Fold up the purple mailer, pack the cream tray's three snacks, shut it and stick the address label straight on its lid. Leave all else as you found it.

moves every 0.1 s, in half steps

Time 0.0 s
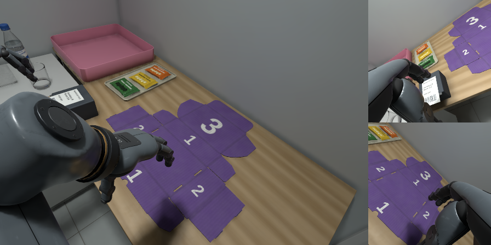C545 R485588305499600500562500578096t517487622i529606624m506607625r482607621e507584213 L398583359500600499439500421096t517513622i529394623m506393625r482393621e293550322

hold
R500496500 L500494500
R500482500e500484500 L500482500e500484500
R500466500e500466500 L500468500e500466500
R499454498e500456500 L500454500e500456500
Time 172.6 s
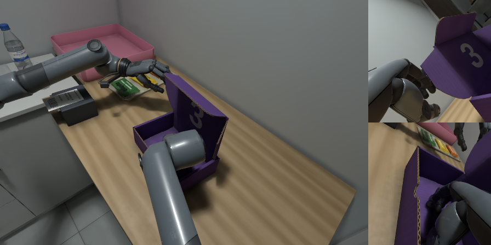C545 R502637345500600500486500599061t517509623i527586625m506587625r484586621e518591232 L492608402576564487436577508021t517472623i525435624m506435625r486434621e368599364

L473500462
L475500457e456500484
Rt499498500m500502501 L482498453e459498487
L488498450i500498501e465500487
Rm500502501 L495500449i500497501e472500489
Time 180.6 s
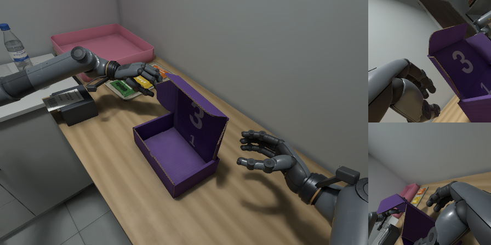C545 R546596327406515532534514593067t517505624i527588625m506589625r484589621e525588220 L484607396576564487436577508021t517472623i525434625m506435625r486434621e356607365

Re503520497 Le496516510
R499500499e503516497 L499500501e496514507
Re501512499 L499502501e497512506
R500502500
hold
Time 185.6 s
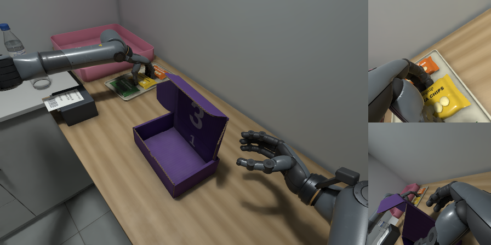C545 R546596327406515532534514593067t517505624i527588625m506589625r484589621e526592220 L467636455510599495430503428065t517498623i527417625m506418625r484418621e376590382

L500486500
L499464496e487480504
L496450476501502499500
L489446449501504501500
L483450426501504501500
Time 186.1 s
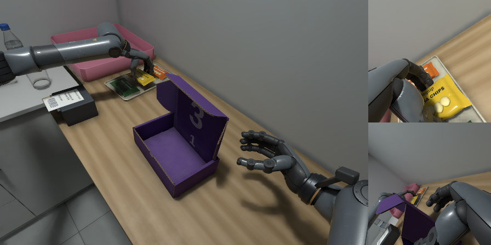C545 R546596327406515532534514593067t517505624i527588625m506589625r484589621e526592220 L466627450509599496429503429064t517497623i527416625m506417625r484418621e370587383

L483450415501504501500
L485456408500506503500
L486458407500506503500
L489462404500506503500
L492466404499504504500
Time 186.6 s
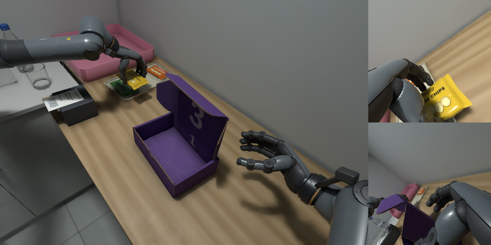C545 R546596327406515532534514593067t517505624i527588625m506589625r484589621e526592220 L462615425507600497426504433064t517497623i527416625m506417625r484418621e355581380

L496470402499504504500e475470494
L502474402500506503500e477476494
L506480401500506503500
L509484401500506503500
L517490401500506503500
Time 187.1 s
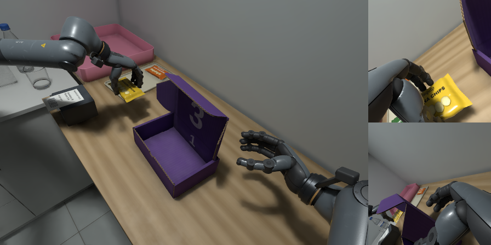C545 R546596327406515532534514593067t517505624i527588625m506589625r484589621e526592220 L462609398504600498423502436064t517497623i527416625m506417625r484418621e351576379

L524494403500504503500
L533496405500504503500
L540500407500504503500
L547502408500504503500
L551502410499504501500
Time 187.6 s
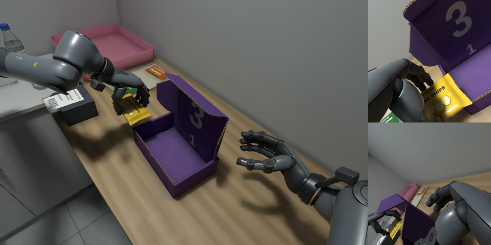C545 R546596327406515532534514593067t517505624i527588625m506589625r484589621e526592220 L471609372502600498421500439064t517497623i527416625m506417625r484418621e365583383

L555502414499504501500
L563504415e602514503
L568504418500502500500
L565504427501502501500
L540502455
